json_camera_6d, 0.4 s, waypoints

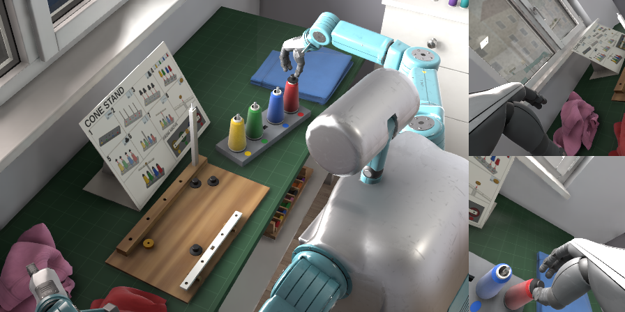R 175 -259 1898, 0 72 69, -56 -57 60, 27, tips 14 26 124, 24 68 125, 6 68 125. L -351 277 1213, -19 46 87, 52 79 -31, 96, tips 15 12 123, 21 -106 124, 4 -106 125. Base. Camera 2034, 0 -73 -69
{"right": {"position": [0.175, -0.259, 1.898], "rotation": [-0.828, 0.384, -0.408, -0.561, -0.572, 0.599], "gripper": 0.027, "thumb": [0.014, 0.026, 0.124], "index": [0.024, 0.068, 0.125], "middle": [0.006, 0.068, 0.125]}, "left": {"position": [-0.351, 0.277, 1.213], "rotation": [0.830, -0.397, 0.393, 0.525, 0.794, -0.306], "gripper": 0.096, "thumb": [0.015, 0.012, 0.123], "index": [0.021, -0.106, 0.124], "middle": [0.004, -0.106, 0.125]}, "base": [0.000, 0.000, 0.000]}

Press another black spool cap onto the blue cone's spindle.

{"right": {"position": [0.100, -0.169, 1.789], "rotation": [-0.721, 0.471, -0.507, -0.692, -0.496, 0.524], "gripper": 0.027, "thumb": [0.014, 0.025, 0.124], "index": [0.024, 0.067, 0.125], "middle": [0.006, 0.067, 0.125]}, "left": {"position": [-0.351, 0.278, 1.214], "rotation": [0.830, -0.397, 0.392, 0.525, 0.794, -0.307], "gripper": 0.096, "thumb": [0.015, 0.012, 0.123], "index": [0.021, -0.106, 0.124], "middle": [0.004, -0.106, 0.125]}, "base": [0.000, 0.000, 0.000]}
